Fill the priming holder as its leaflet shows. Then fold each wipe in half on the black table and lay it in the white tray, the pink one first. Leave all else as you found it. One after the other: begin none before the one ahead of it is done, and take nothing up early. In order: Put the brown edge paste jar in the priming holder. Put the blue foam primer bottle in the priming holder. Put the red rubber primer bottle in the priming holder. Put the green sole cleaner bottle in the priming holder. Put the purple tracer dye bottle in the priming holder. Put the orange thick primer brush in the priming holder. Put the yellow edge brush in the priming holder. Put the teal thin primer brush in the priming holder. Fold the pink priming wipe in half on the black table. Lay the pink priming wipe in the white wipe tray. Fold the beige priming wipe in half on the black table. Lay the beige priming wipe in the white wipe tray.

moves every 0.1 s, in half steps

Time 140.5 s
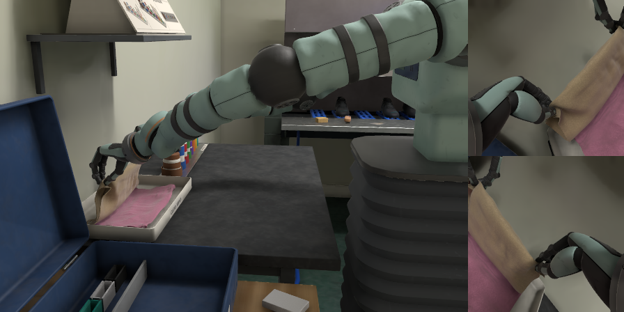C515 R442577528459591495409459488000t514533604i520543606m503542604e550538555 L434577477462591516584541464000t514466603i516453605m504455604e520514418

R546536493503500479500 L547536492490500480500e494478501
R542532495503500479500 L542532495492500479500
R538528495501500479500 L539528494492500479500
R535528494501500479500 L538526495490500480500
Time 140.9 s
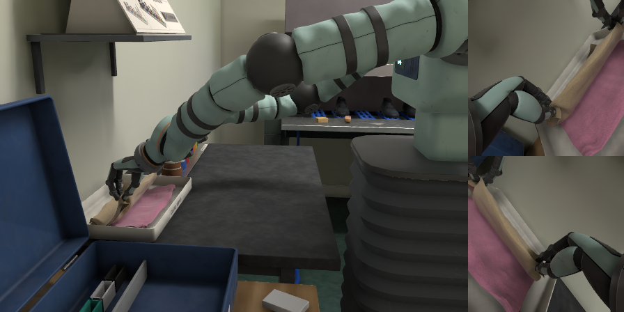C515 R451585527475597497404474488000t514533604i520543606m503542604e553540557 L443585476477597510589525462000t514466603i516453605m504455604e519509418

R533526495503500479500 L535526494490500480500
R533524495503500479500 L533524495493500481500
R529520495502500481500 L530520497494500483500
R522516496502500486500 L525516497493500486500
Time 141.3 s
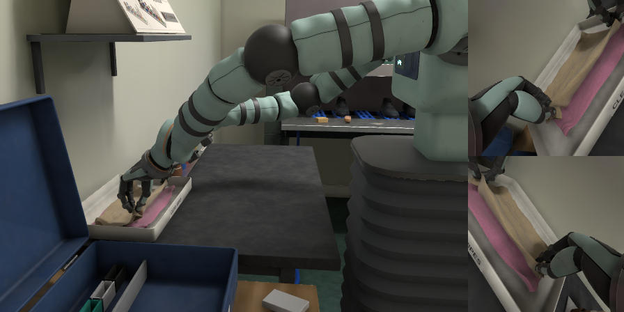C515 R457591526489599498401489488000t514534604i520543606m503542604e554541556 L449591475490599504591511461000t514466603i516453605m504455604e518506421

R513508498 L516508497
R506500499501498497500
hold
hold
hold
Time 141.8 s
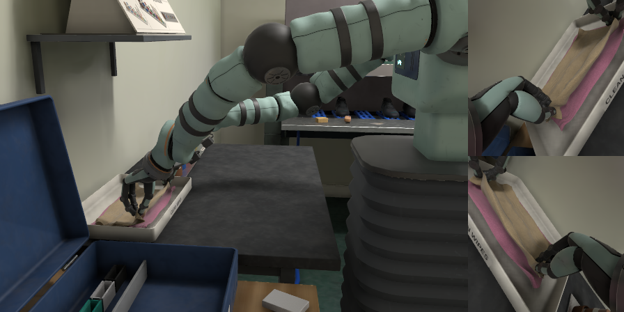C515 R458592526491600499401491487000t514534604i520543606m503542604e554542556 L450592475492600503592509461000t514466603i516453605m504455604e518506422

R503496501
R504496503 L506496499
R504496503 L507496501
hold
hold
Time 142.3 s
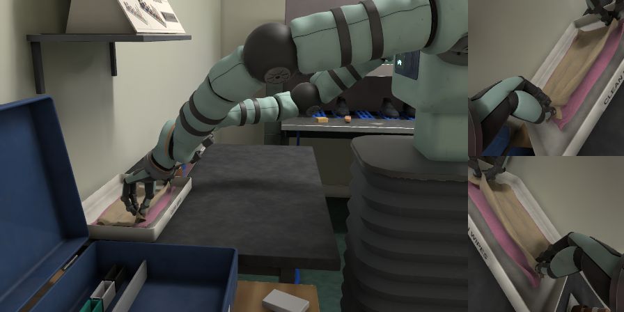C515 R458591526491600499401491487000t514534604i520543606m503542604e554542556 L451592475492600503592509461000t514466603i516453605m504455604e518506422

hold
Rt501517493i496489495m500498499 Lt501487494i500511495m500503498
Rt500505497i497498498m500505500 Lt500497498i501502498m500497499
Rt499492500i498510500m500512501 Lt499509501i501493500m500490501
Rt500487500i500514500m500512501 Lt499514501i501489500m500489501
Rt501486501i500514499m500511501 Lt499514502i501489501m500491501
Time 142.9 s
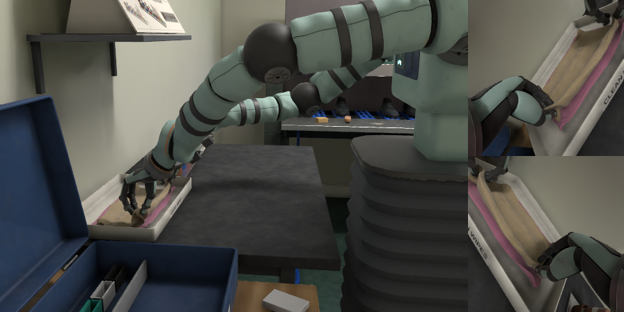C515 R458591526491600499401491487010t512528604i518551606m503552605e554542556 L451592475492600503592509461012t513472604i517448605m504447605e518506422

Rt500492501i500507500 Lt500508501i500494501
Rt500497500 Lt500503500
hold
Li500501500
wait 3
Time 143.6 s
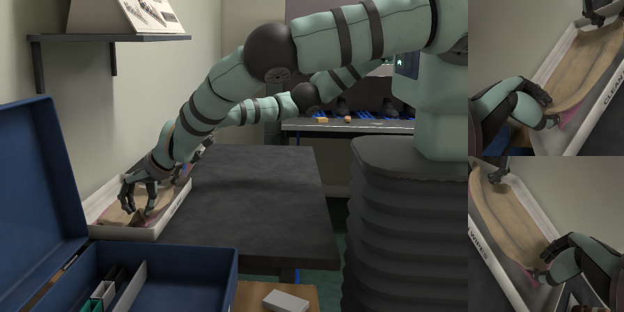C515 R458591526491600499401491487024t513521604i518558606m503558605e554542556 L451592475492600503592509461025t513479604i518442606m504442605e518506422

hold
R511490499t500494500i500506500m500506500 L512490497t500506500i500494500m500494500
R519480497t500489500i500511500m500511500 L521480497t500511500i500488500m500489500
R523468497t500484500i500516500m500516500 L523468497t500516500i500484500m500484500
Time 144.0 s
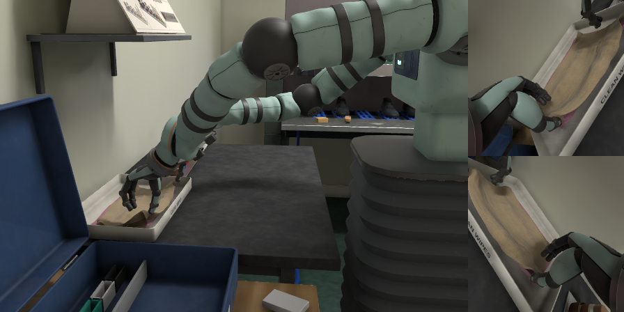C515 R461589526491600499401491487039t513514604i518566606m503566605e555543558 L453589475492600503592509461040t513486604i518434606m504434605e518504419

R523460497t500487500 L525460497t500513500i500487499e495462480
R526452498 L527450496
R532446498m500503500 L531448491m500497500
R548448503499500503500i500501500e524506535 L548450483i500499500
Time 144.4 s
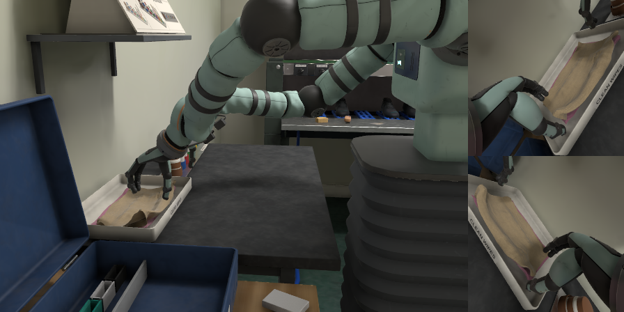C515 R467579526491600499401491487059t513503604i518575606m503575605e559544562 L459579473491600503592509461060t513497604i518424605m504425605e517495413

R563452507499498503500 L562452476501502502500
R580458510499496503500 L575456467502504504500
R593462512498496505500 L585460460502504504500
R599468512500498504500 L592468460502504504500e523480429
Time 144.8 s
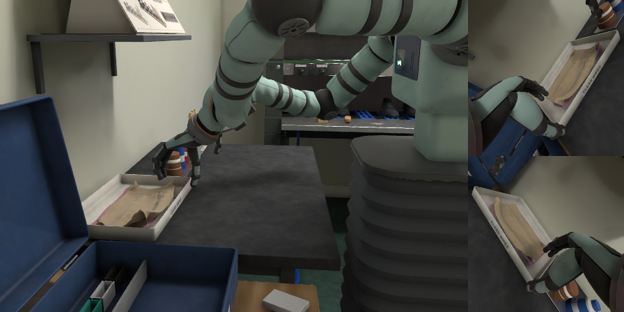C515 R485570528486599498402486485059t512503604i518575606m503576605e571548573 L476570466488599505590513459060t513497604i518424605m504424605e520488397

R599474512500498504500 L593474459502504504500e525486437
R595482511500496504500 L590482460502502504500e525496443
R588490511499496503500 L583492466502502504500e524502448
R569494509498498501500 L564496475
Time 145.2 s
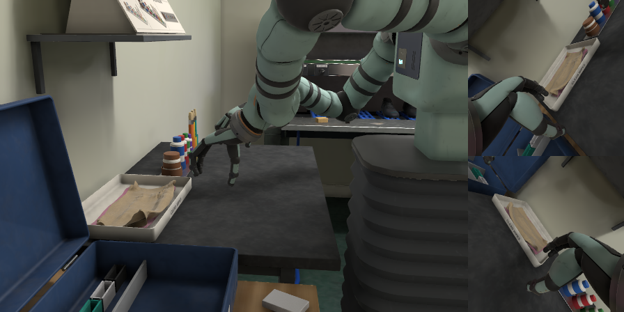C515 R505566530483598497403483483059t512503604i518575606m503576605e587550581 L495566458484599507589517457060t513497604i518424605m504424605e525486383

R546500504498498501500 L543500483500502500500
R523500502 L522498491
hold
hold
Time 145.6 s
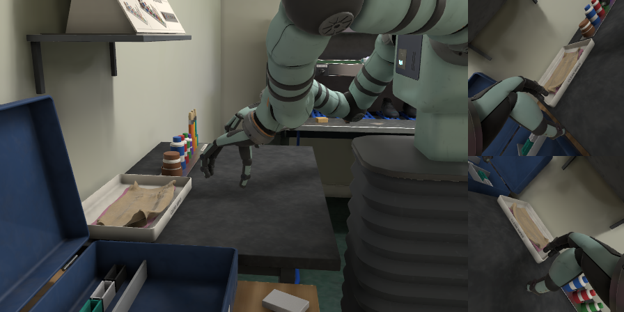C515 R509567531483598497403482482059t512503604i518575606m503576605e592551583 L499566457484599507589517457060t513497604i518424605m504424605e527487380

hold
hold
hold
L481504507499500498500
L459512516500498496500
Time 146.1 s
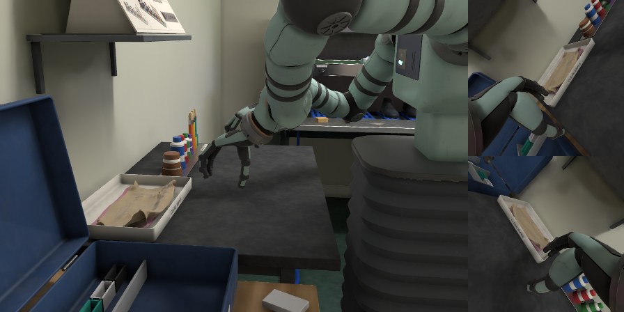C515 R509567531483598497403482482059t512503604i518575606m503576605e592551583 L497567457485599506589516457060t513497604i518424605m504424605e526487381

L437518526498496492500
L423522533496498491500e471496563
L417522534496498491500e471496572
L414524533496496491500e473500578
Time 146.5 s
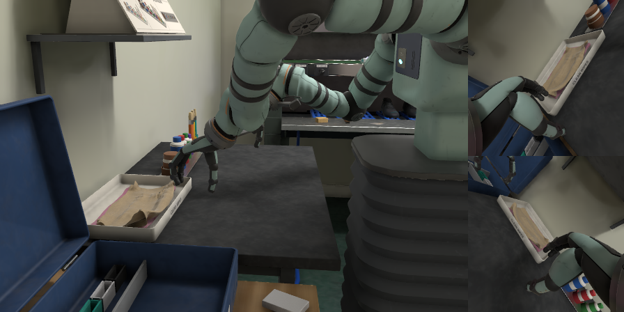C515 R509567531483598497403482482059t512503604i518575606m503576605e592551583 L480573464492600504590509458060t513497604i518424605m504424605e521487394

L417524534496496491500e476508583
R504496498 L420522532496496491500e481512585
L435524525497496495500e488520575
L452528519498498496500
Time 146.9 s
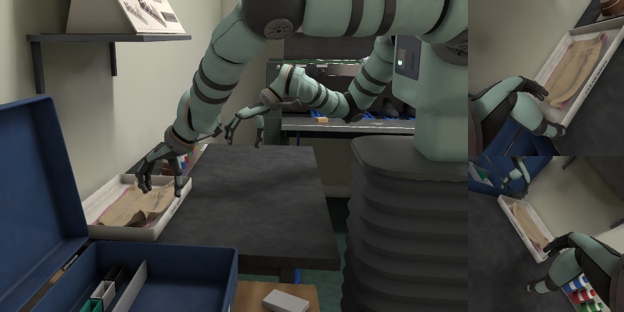C515 R509567531483598497403482482059t512503604i518575606m503576605e592551583 L463579471499600501592501461060t513497604i518424605m504424605e517490411

L476534510
L494536501
L507532496
L513524496
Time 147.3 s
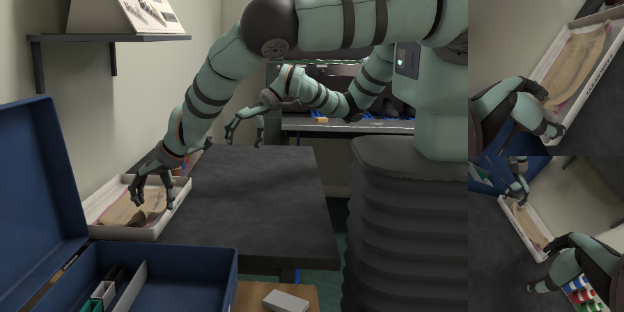C515 R509567531483598497403482482059t512503604i518575606m503576605e592551583 L460587472501600500592500461060t513497604i518424605m504424605e517497416

L513522496
L514520497
L514518497
L512518497
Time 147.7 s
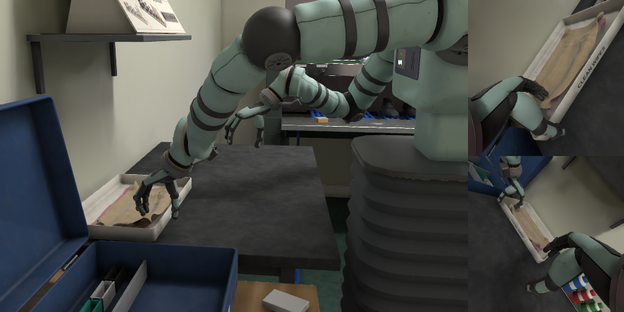C515 R509567531483598497403482482059t512503604i518575606m503576605e592551583 L463592472500600500592500461060t513497604i518424605m504424605e517501415

L510518497
L508512498
L508490498
L506464499e496470495
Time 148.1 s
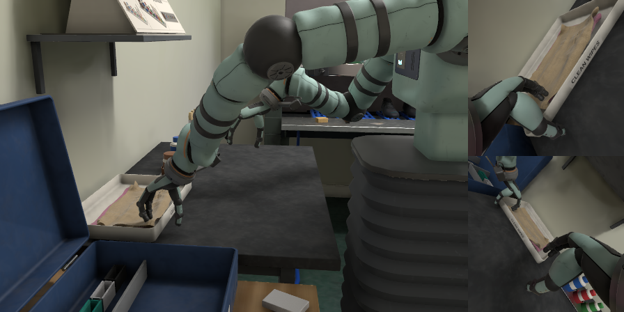C515 R509567531483598497403482482059t512503604i518575606m503576605e592551583 L464595472500600500592500461060t513497604i518424605m504424605e517503415

L505448497e494456492
L507442496e497450486
L521442492501500502500e501454470
L537446484503502505500e505460455
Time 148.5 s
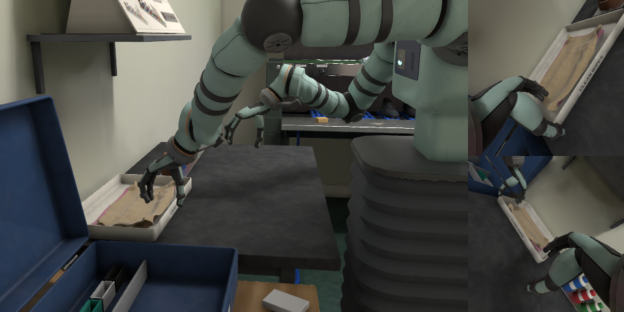C515 R509567531483598496403482482059t512503604i518575606m503576605e592551583 L466582471499600500592501461060t513497604i518424605m504424605e517493410

L560456473504504507500e510476435
L578462464504504509500e517484425
L583464461504502509500e522492422
L584464463504504509500e526492430
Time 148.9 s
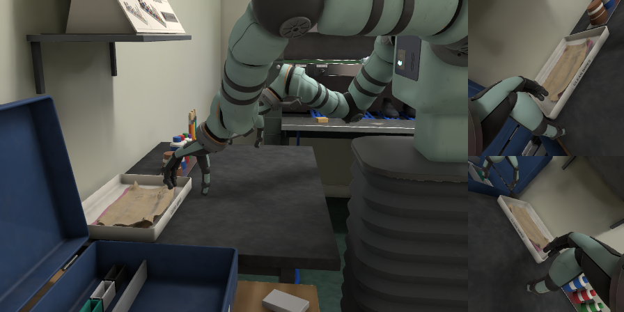C515 R509567531483598496403482482059t512503604i518575606m503576605e592551583 L479575465493600503591508459060t513497604i518424605m504424605e520488394

L581468465504504509500e526492436
L572468469504502509500
L557480476503502505500
L539484483502502504500
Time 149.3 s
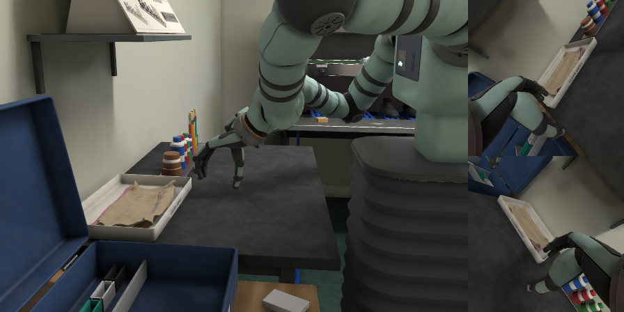C515 R509567531483598497403482482059t512503604i518575606m503576605e592552583 L496567458485599507589516457060t513497604i518424605m504424605e526487382

L520492490
hold
hold
hold
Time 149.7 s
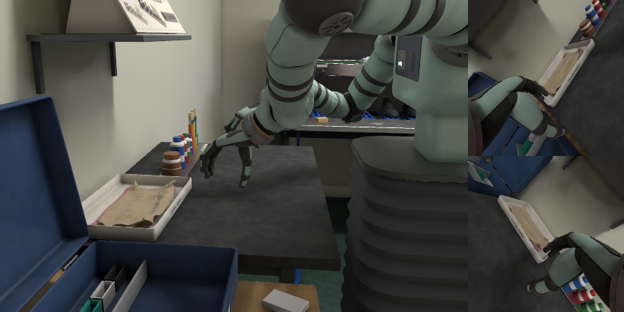C515 R509567531483598497403482482059t512503604i518575606m503576605e592552583 L498567456485599508589517457060t513497604i518424605m504424605e527487380

hold
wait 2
L500498500
hold
hold
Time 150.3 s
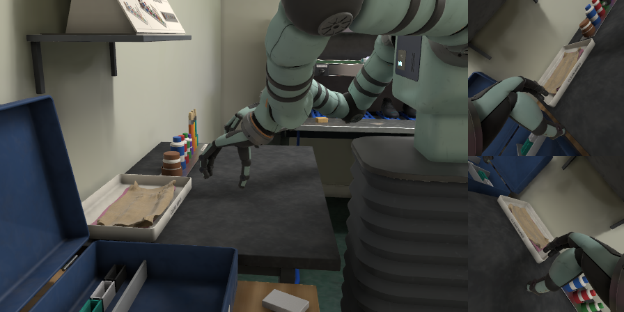C515 R509567531483598497403482482059t512503604i518575606m503576605e592552583 L498567457485599507589517457060t513497604i518424605m504424605e527487380

hold
hold
hold
hold
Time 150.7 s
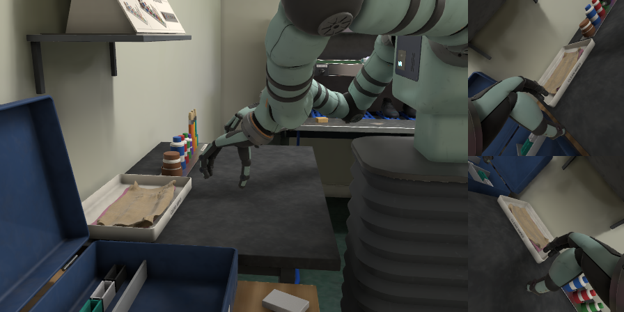C515 R509567531483598497403482482059t512503604i518575606m503576605e592552583 L498567457485599507589517457060t513497604i518424605m504424605e527487380

hold
hold
hold
hold
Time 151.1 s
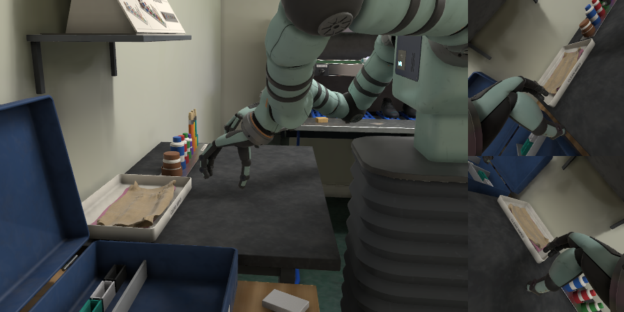C515 R509567531483598497403482482059t512503604i518575606m503576605e592552583 L498567457485599507589517457060t513497604i518424605m504424605e527487380

done
